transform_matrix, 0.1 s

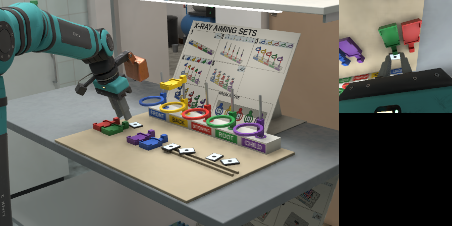R 490 534 52, 32 12 -94, -35 94 0, 25. Camera 92 -961 545, 32 90 -31, 94 -35 -4
matrix: -0.879 -0.352 0.323 0.490 -0.331 0.936 0.120 0.534 -0.345 -0.001 -0.939 0.052; gripper: 0.025

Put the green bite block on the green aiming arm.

matrix: -0.878 -0.352 0.323 0.490 -0.331 0.936 0.120 0.534 -0.345 -0.001 -0.939 0.033
